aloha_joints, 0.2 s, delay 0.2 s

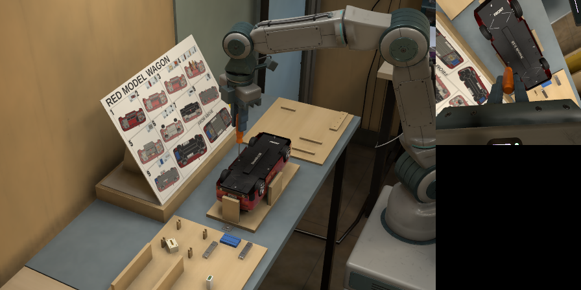R joints -45 12 -33 94 7 75 128, 497 138 213, 1 0 -100, -89 46 -1, 17. Torso joints 369. Camera -48 1219 983, 40 -72 -57, -88 -48 -2
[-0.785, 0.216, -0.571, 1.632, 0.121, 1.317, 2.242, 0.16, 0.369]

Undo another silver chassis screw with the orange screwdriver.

[-0.672, 0.197, -0.430, 1.644, 0.088, 1.306, 1.286, 0.00, 0.368]
